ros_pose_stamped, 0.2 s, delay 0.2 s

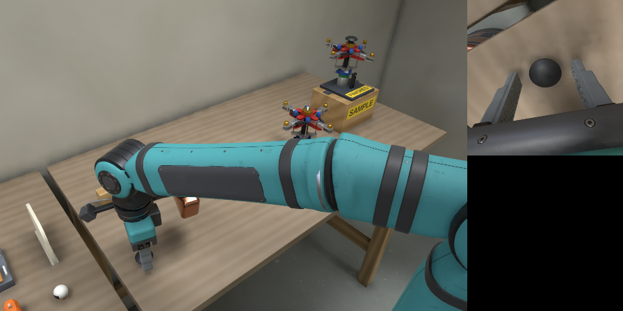R 502 178 873, 0 0 -100, 96 -26 0, 60. Camera 0 378 1499, 60 -54 -59, -66 -76 2
pose: {position: {x: 0.5019, y: 0.1779, z: 0.8732}, orientation: {x: -0.795, y: -0.607, z: 0.001, w: 0.001}}
gripper: {position: 0.0599}

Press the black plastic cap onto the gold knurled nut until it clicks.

pose: {position: {x: 0.5016, y: 0.1774, z: 0.8664}, orientation: {x: -0.795, y: -0.607, z: 0.001, w: 0.001}}
